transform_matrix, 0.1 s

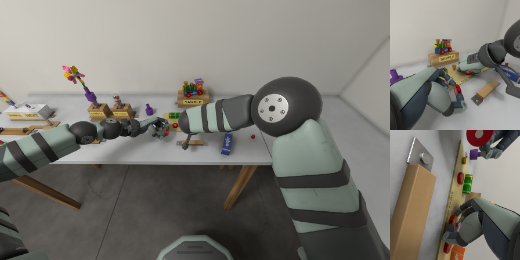R 599 -7 5, 39 -48 -78, 78 63 0, 13, tips 14 21 90, 14 56 91, 5 36 59, -8 34 52. L 521 111 43, -14 -76 -63, -96 26 -10, 13, tips 14 -21 91, 15 -56 92, 6 -38 53, -8 -35 47. Base. Head 0 47. Camera 133 2 474, 68 0 -73, 0 -100 0
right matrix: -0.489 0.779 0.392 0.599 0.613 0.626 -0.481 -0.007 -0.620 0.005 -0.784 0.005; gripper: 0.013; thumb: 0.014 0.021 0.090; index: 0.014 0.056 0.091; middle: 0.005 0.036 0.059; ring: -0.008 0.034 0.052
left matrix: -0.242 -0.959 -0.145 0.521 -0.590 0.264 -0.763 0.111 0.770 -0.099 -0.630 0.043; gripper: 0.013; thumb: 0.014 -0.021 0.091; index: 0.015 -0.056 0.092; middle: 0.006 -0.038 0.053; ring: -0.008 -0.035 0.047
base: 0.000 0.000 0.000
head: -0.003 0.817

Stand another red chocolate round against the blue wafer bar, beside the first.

right matrix: -0.490 0.780 0.390 0.599 0.612 0.626 -0.482 -0.008 -0.620 0.002 -0.785 0.006; gripper: 0.000; thumb: 0.015 0.029 0.088; index: 0.016 0.047 0.088; middle: 0.005 0.036 0.056; ring: -0.008 0.034 0.051
left matrix: -0.241 -0.960 -0.145 0.522 -0.591 0.264 -0.763 0.111 0.770 -0.099 -0.630 0.042; gripper: 0.000; thumb: 0.015 -0.025 0.090; index: 0.015 -0.052 0.090
